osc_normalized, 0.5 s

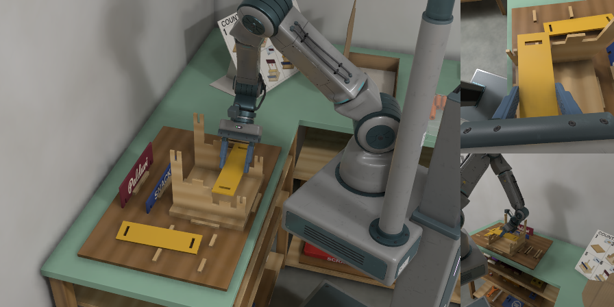R 388 128 132, -22 53 -82, 92 38 0, 57. Base. Camera -426 1151 1170, 50 -62 -61, -77 -63 1

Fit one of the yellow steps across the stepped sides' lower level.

[-0.004, 0.005, -0.072, 0.000, 0.000, 0.000, 0.15, 0.000, 0.000, 0.000]
